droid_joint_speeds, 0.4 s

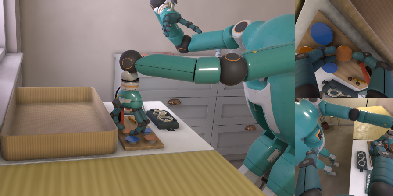R joints 64 63 -2 107 134 -90 51, 401 -150 333, -24 87 -44, 97 24 -5, 126, tips 0 -75 146, 12 74 147, -12 74 147. L joints 95 28 -53 42 -113 91 -16, 658 130 21, -1 0 -100, 69 -72 -1, 36, tips 0 28 129, 12 -24 131, -12 -26 131. Torso joints 414. Base. Camera 857 1116 432, -24 -93 -28, -97 23 7

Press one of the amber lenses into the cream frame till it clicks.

[0.00, 0.00, 0.00, 0.00, 0.00, 0.00, 0.00, 0.00, 0.000, 0.000, 0.000, 0.000, 0.000, 0.000, 0.000, 0.000, 0.000, 0.01, 0.02, 0.00, 0.03, 0.01, 0.03, 0.01, 0.85, 0.000, -0.004, 0.000, 0.000, 0.008, -0.003, 0.000, 0.003, -0.001, 0.000, 0.000, 0.000, 0.000]
